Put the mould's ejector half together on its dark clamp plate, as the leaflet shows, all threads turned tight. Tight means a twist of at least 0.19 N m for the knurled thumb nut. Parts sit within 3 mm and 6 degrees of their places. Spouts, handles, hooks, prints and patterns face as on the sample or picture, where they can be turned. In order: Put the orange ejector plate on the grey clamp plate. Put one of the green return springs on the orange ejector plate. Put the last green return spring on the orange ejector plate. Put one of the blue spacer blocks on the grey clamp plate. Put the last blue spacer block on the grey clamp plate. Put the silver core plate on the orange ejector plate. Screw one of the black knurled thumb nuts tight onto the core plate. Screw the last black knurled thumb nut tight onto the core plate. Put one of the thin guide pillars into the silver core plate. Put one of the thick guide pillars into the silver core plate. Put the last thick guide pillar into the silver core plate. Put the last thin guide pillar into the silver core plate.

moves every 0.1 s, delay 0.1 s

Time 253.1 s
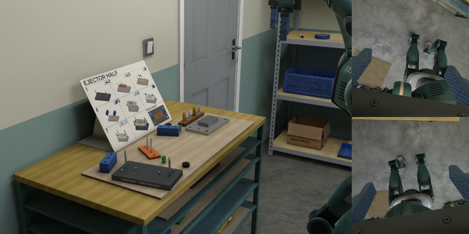C520 R594562681500600500529500596110e661533702 L586558598499600501528500596110e626540545

B504510498
B506512497
B507514497
B508516496
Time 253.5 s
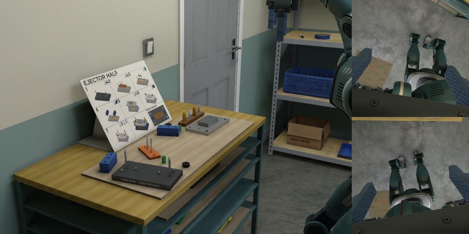C520 R591562678500600500529500596110e659533700 L583558595499600501529499596110e623540542

B509518496
B510520495
B510522495
B511525494
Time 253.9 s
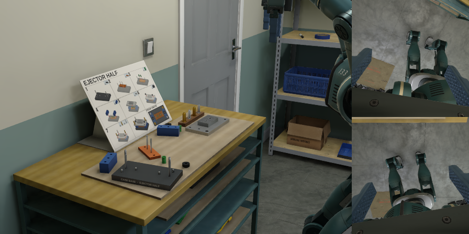C520 R586562672500600500531500595110e654533694 L576558589499600501530499595110e616540537

B513527494
B514528493
B514529493
B515531492
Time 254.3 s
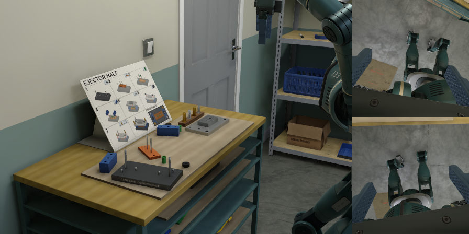C520 R578562664500600500532500595110e646533685 L566559582500600501532499595110e606540529

B516533492
B517535492
B517536492
B517536491
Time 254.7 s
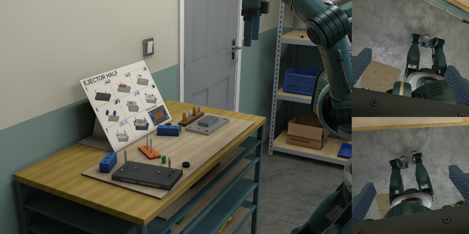C520 R568562655500600500535500594110e637533674 L555558573500600501534499594110e593540519

B518537491
B519538491
B519539491
B519540491
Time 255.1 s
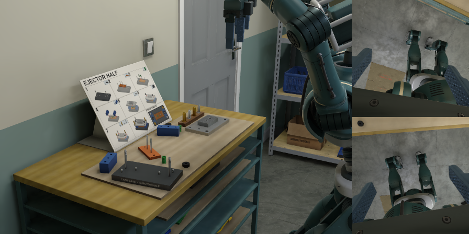C520 R556562645500600500537500593110e626533662 L541558563500600501537499593110e578540508

B519540491
B519540490
B520540490
B520540490
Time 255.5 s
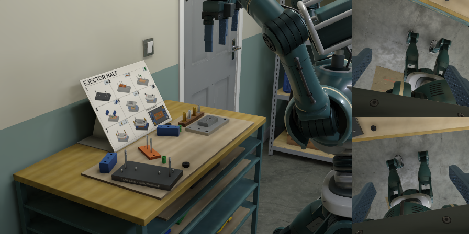C520 R544562634500600500540500592110e614533649 L526558553500600501539499592110e561540497

B519540491
B519540491
B519539491
B519539491
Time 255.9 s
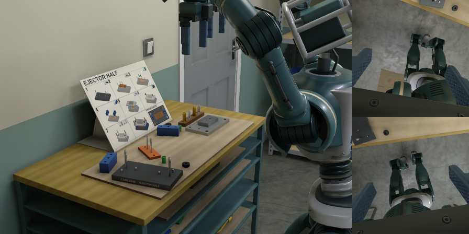C520 R531562624500600500542500591110e602533637 L511558543500600501542499591110e545540487

B518538491
B518537491
B517536491
B517535492
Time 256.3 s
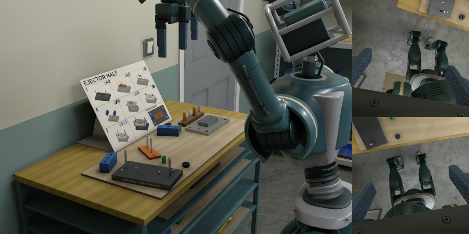C520 R519562615500600500545500589110e590533626 L496558534500600501544499590110e528540477

B516533492
B515532492
B515530493
B514529493
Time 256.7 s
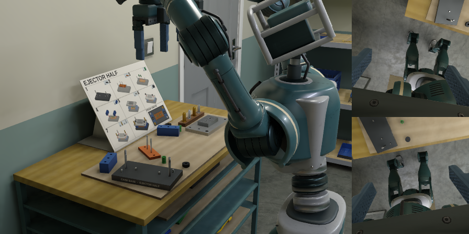C520 R508562607500600500547500588110e579533616 L483558527500600501546499589110e514540469

B513527494
B512526494
B511523495
B510521495
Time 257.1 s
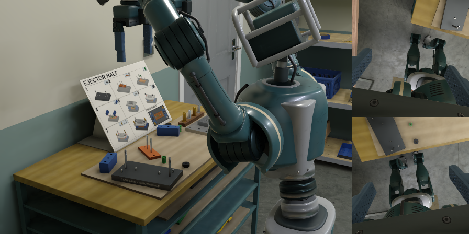C520 R499562600500600500549500587110e569533608 L473558521500600501548499588110e502540462

B509519495
B509518495
B508515496
B506513497
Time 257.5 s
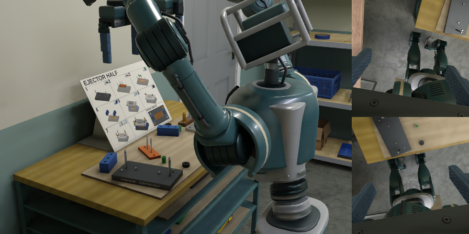C520 R492562596500600500550500587110e563533603 L465558518500600501549499587110e493540458

B504510498
B504508499
B503506499
hold
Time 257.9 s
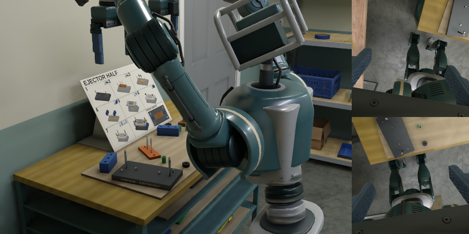C520 R489562594500600500550500586110e559533600 L462558515500600501550499587110e488540455

hold
hold
hold
hold
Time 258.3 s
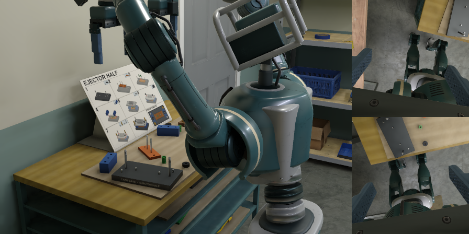C520 R489562594500600500550500586110e559533599 L461558515500600501550499587110e487540455

R498506504500503500500e499503507
R496513510500506500491e498506515
R493523518500509500500e497510525
R491532524500511500482e495516533
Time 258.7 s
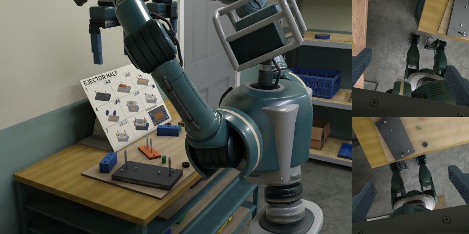C520 R487566597500600500556500583104e558534602 L461558515500600501550499587110e487540455

R489538527500512500500e494520536
R489541527500511500489e495518530
R489544526500510501500e497515522
R490545525500509501491e497516520
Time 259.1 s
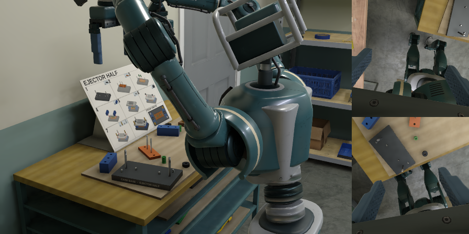C520 R483583608501600500569500573081e556542616 L461558516500600501550499587110e487540455

R491545524500508500500e494521523
R491546523500508500493e493523524
R491548522500508500500e493525524
R492548520500507500500e493525521
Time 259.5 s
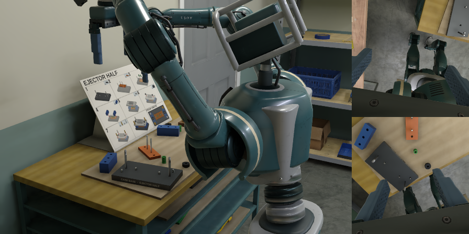C520 R479603618500600500577500563066e553550626 L461558515500600501550499587110e487540455

R493548518500507500500
R493549516501507500500e493524515
R494550514501507501500e493527516
R495551512500506501500e493525513
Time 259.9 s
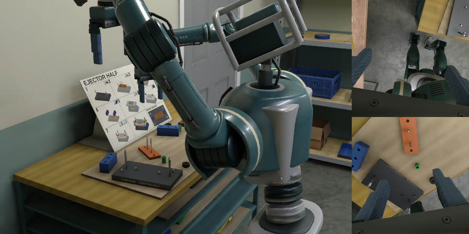C520 R476625626501600500584499555066e550561634 L461558515500600501550499587110e487540455

R496550510500506500500e492523510
R497548508500505500500e492527511
R497544505500503500500e494526510
R498538503500502501500e494520506
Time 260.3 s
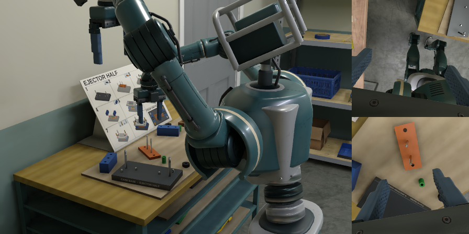C520 R474646630501600500588499548066e547572639 L461558515500600501550499587110e487540455

R499527502e496510502
R500517501500500500500e497507501
R500507500
hold
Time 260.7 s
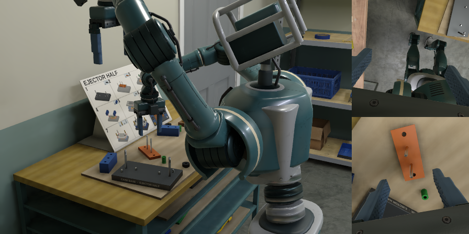C520 R474657631500600500588500547066e545578641 L461558515500600501550499587110e487540455

hold
R499503502500500500496
R497508505500500500494
R496514506
R497518507
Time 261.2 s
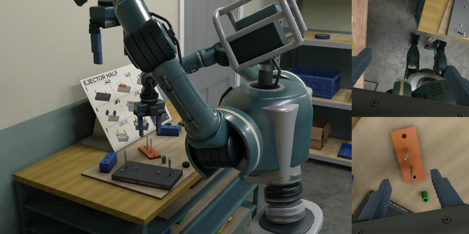C520 R473659632500600500588500547060e544580641 L461558515500600501550499587110e487540455

R498522505
R499524503
R500525501e498519504
R500523500
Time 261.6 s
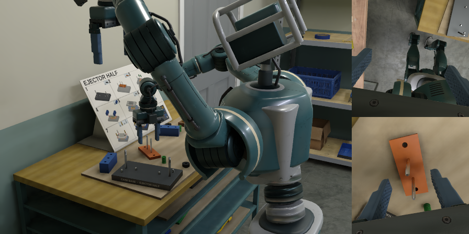C520 R472668634500600500588500547060e542585641 L461558515500600501550499587110e487540455

R500520500
R499516500
R500511500
R500507500
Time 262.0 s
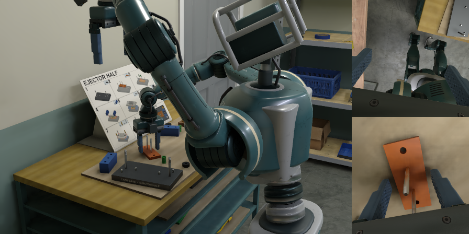C520 R472676634500600500588500547060e540591642 L461558515500600501550499587110e487540455

R500503500
hold
R500500500500500500480
hold
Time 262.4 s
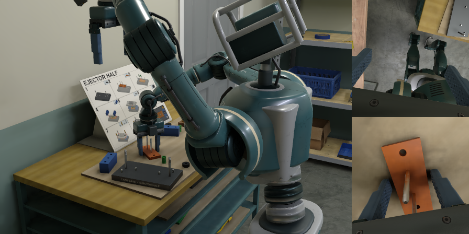C520 R472678634500600500588500547060e540592642 L461558515500600501550499587110e487540455

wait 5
R500500500500500500490
hold
hold
hold
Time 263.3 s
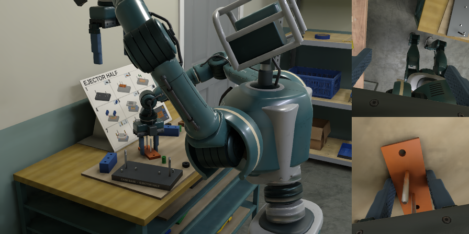C520 R472678634500600500588500547046e540592642 L461558515500600501550499587110e487540455

hold
R500492499
R500482498500499500500
R500467495500497500500
R501457489500494500500
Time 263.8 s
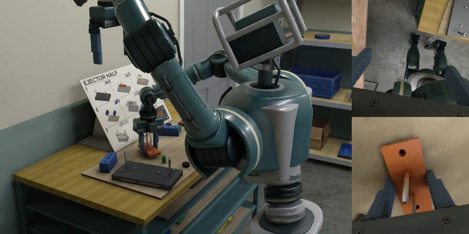C520 R472673633500600500588499548046e541590642 L461558515500600501550499587110e487540455

R501454480500490500500
R501456472500487500500
R501463463500484499500e498479491
R502472456500483499500e493481488
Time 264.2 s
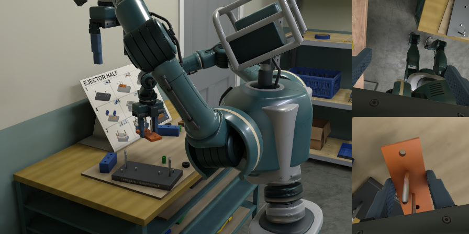C520 R473654624500600500579500561046e543582641 L461558515500600501550499587110e487540455

R502483451500483500500e490486487
R502492448499483500500e487491487
R501503449500482500500
R501513452500482500500
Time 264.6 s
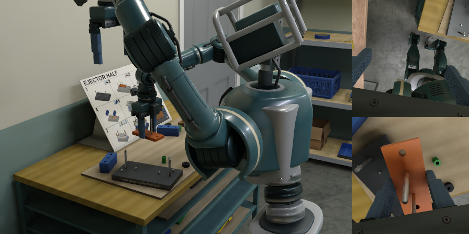C520 R474648602500600500560499580046e539575636 L461558515500600501550500587110e487540455

R501524459499483500500
R501530467499485500500
R501531478500489500500
R500527488500493501500
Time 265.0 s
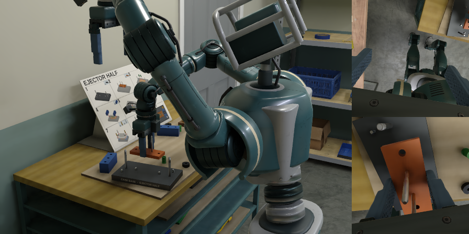C520 R474659586501600500539499592046e530579630 L461558515500600501550499587110e487540455

R500520495e494508497
R500513498e496504497
R500506500500500500500
hold
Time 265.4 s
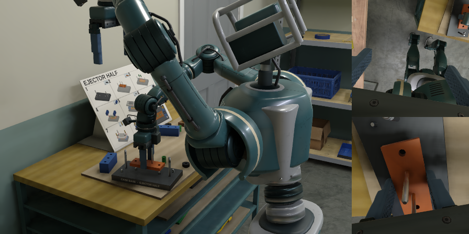C520 R474667583500600500535500594046e527583628 L461558515500600501550499587110e487540455

hold
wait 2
R500500500
R500502500
R500504500
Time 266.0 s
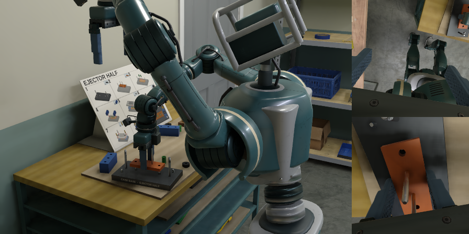C520 R474668584500600500535500594046e527583628 L461558515500600501550499587110e487540455

R500505500
R500505500
R500505500
R500505500
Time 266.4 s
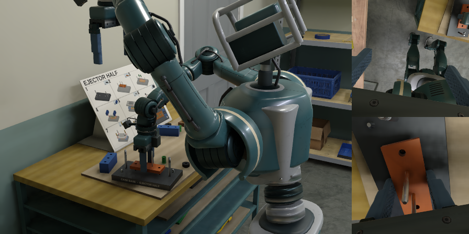C520 R474670584500600500535500594046e526584628 L461558515500600501550499587110e487540455

R500505500
R500504500
R500504500
R500504499
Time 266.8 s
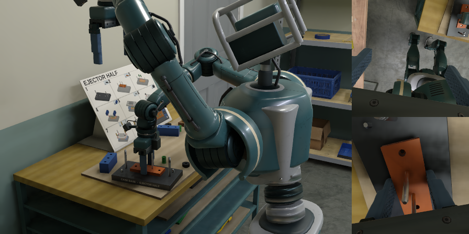C520 R474672584500600500535500594046e526586628 L461558515500600501550499587110e487540455

R500503499
R500501500
hold
hold
R500501500500500500513
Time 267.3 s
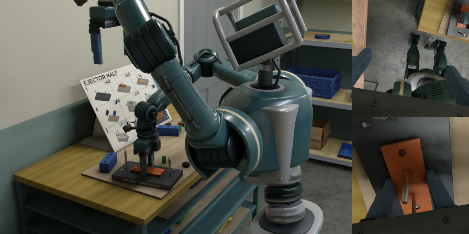C520 R474673583500600500535500594046e526586628 L461558515500600501550499587110e487540455

hold
hold
hold
R500496500
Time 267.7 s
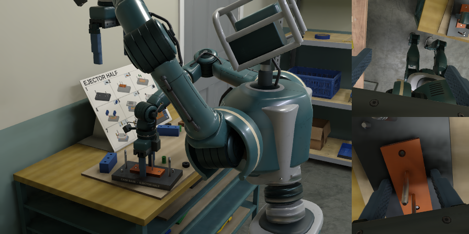C520 R474673584500600500535500594059e526587628 L461558515500600501550499587110e487540455

R500489500
R500480500
R500470500
R501464502500501500500
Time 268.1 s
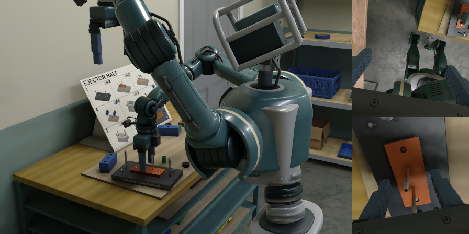C520 R474667583500600500535500594059e527584628 L461558515500600501550499587110e487540455

R501462504500503500500e510479501
R503468511500508499500e512481503
R505476522500517500500
R508485534500525500496
